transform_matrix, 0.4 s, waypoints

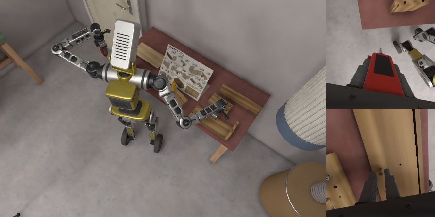R 72 -634 57, 0 0 -100, -90 43 0, 16. L 308 284 311, 0 0 -100, -68 -73 0, 42. Base. Camera -656 -424 1580, 42 11 -90, 23 -97 -2
right matrix: -0.429 -0.903 0.001 0.072 -0.903 0.429 0.000 -0.634 0.000 -0.001 -1.000 0.057; gripper: 0.016
left matrix: 0.732 -0.682 -0.004 0.308 -0.682 -0.732 -0.003 0.284 -0.001 0.005 -1.000 0.311; gripper: 0.042
base: 0.000 0.000 0.000

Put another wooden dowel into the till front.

right matrix: -0.429 -0.903 0.001 0.072 -0.903 0.429 -0.001 -0.635 0.000 -0.001 -1.000 0.062; gripper: 0.000
left matrix: 0.732 -0.682 -0.004 0.308 -0.682 -0.732 -0.002 0.284 -0.001 0.004 -1.000 0.312; gripper: 0.032
